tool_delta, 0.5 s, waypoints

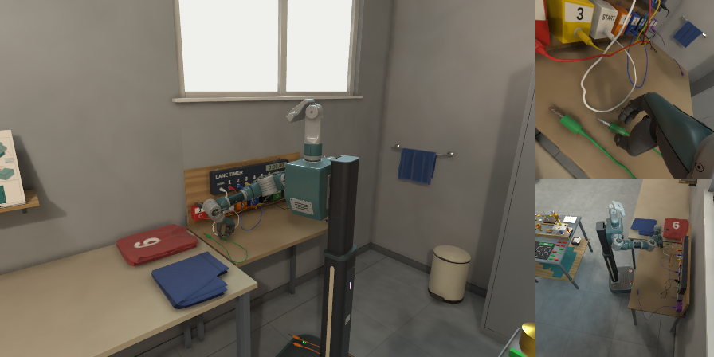R -231 731 1540, -9 99 7, 63 0 78, 24, tips 15 27 124, 24 66 125, 6 67 125, -10 40 66, -21 39 60. Base. Camera 1556, 0 26 96, 100 0 0

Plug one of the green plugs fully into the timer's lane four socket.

R499500512500500499501t500500500i500501499m500500500r500500500l500500500 B500500500
